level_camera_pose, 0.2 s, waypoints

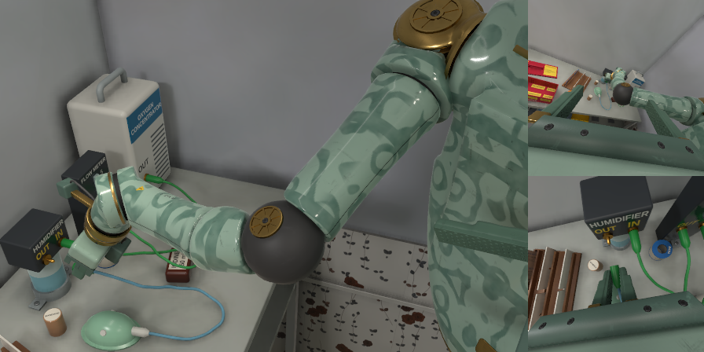R -308 666 634, -49 86 16, 29 -2 96, 14. L 113 305 257, -75 27 60, 51 -35 79, 110. Base. Camera 1580, 0 60 80, 100 1 0
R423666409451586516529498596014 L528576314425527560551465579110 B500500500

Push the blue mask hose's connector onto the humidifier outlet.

R417665410451586517530499595000
